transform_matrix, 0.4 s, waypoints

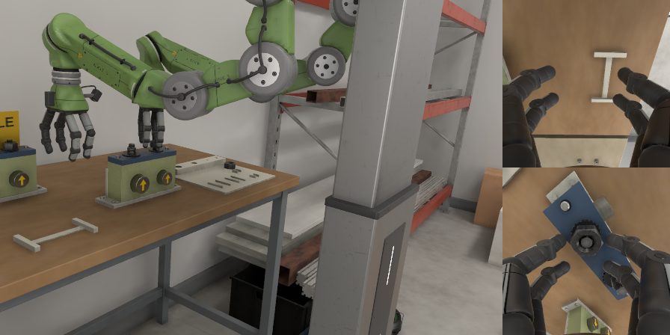R 521 70 148, 0 0 -100, -84 54 0, 43, tips 19 -30 146, 18 29 147, -18 29 146, -18 -29 146. L 487 352 164, -1 0 -100, -100 -1 1, 70, tips 18 43 146, 18 -43 146, -18 -43 146, -18 43 147. Base. Camera -428 957 426, 54 -80 -25, -81 -58 9
right matrix: -0.539 -0.842 -0.004 0.521 -0.842 0.539 0.000 0.070 0.002 0.003 -1.000 0.148; gripper: 0.043; thumb: 0.019 -0.030 0.146; index: 0.018 0.029 0.147; middle: -0.018 0.029 0.146; ring: -0.018 -0.029 0.146
left matrix: 0.011 -1.000 -0.006 0.487 -1.000 -0.011 -0.001 0.352 0.001 0.006 -1.000 0.164; gripper: 0.070; thumb: 0.018 0.043 0.146; index: 0.018 -0.043 0.146; middle: -0.018 -0.043 0.146; ring: -0.018 0.043 0.147
base: 0.000 0.000 0.000

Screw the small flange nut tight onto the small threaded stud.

right matrix: 0.345 -0.939 -0.004 0.506 -0.939 -0.345 0.004 0.072 -0.005 0.002 -1.000 0.148; index: 0.018 0.029 0.146; middle: -0.018 0.029 0.147; ring: -0.018 -0.029 0.147
left matrix: 0.011 -1.000 -0.005 0.487 -1.000 -0.011 0.000 0.352 0.000 0.005 -1.000 0.164; ring: -0.018 0.044 0.147
